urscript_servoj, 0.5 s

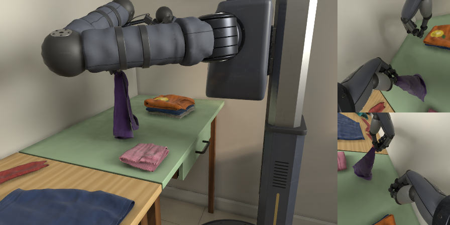R joints 66 42 -43 126 72 -93 29, 452 -109 1077, 0 0 -100, 75 66 0, 0, tips 13 44 122, 23 50 125, 3 51 126, -12 51 122, -27 53 110. L joints 85 42 -66 127 70 -86 50, 453 79 1077, 0 0 -100, -86 51 0, 0, tips 15 -48 121, 21 -59 126, 3 -53 124, -12 -49 122, -28 -51 109. Torso joints 685. Base. Camera -70 824 1201, 39 -87 -31, -92 -39 -4
servoj([1.1558, 0.7330, -0.7542, 2.2023, 1.2550, -1.6196, 0.5147]) # right
rq_move(255) # right
set_thumb([0.013, 0.044, 0.122]) # right
set_index([0.023, 0.050, 0.125]) # right
set_middle([0.003, 0.051, 0.126]) # right
set_ring([-0.012, 0.051, 0.122]) # right
set_little([-0.027, 0.053, 0.110]) # right
servoj([1.4793, 0.7386, -1.1484, 2.2100, 1.2253, -1.4998, 0.8790]) # left
rq_move(255) # left
set_thumb([0.015, -0.048, 0.121]) # left
set_index([0.021, -0.059, 0.126]) # left
set_middle([0.003, -0.053, 0.124]) # left
set_ring([-0.012, -0.049, 0.122]) # left
set_little([-0.028, -0.051, 0.109]) # left
set_torso([0.685])
set_base([0.000, 0.000, 0.0000])

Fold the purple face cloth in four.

set_thumb([0.014, 0.044, 0.122]) # right
set_middle([0.003, 0.050, 0.125]) # right
servoj([1.4807, 0.7375, -1.1475, 2.2077, 1.2272, -1.5011, 0.8782]) # left
set_thumb([0.021, -0.077, 0.102]) # left
set_index([0.020, -0.032, 0.114]) # left
set_middle([0.005, -0.044, 0.119]) # left
set_ring([-0.012, -0.050, 0.122]) # left
set_little([-0.028, -0.052, 0.109]) # left
set_base([0.000, 0.000, 0.0003])
